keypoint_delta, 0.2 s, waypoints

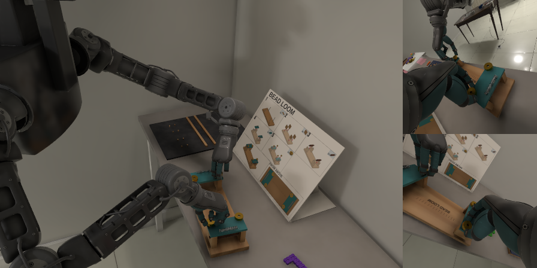R 31 768 683, 0 100 1, 97 0 25, 18, tips 13 30 124, 23 65 125, 6 62 124, -10 42 57. L 64 769 901, 0 100 1, 27 -1 96, 18, tips 17 -29 124, 24 -62 125, 6 -62 125, -10 -42 56. Base. Camera 866, 0 56 83, 100 0 0

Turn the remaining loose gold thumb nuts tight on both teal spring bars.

R499500503516500512488500484t506514496i499492498m500496498r500500500 L500500498505500482494500521t499485496i499506499m500507498r500500500 B500500500
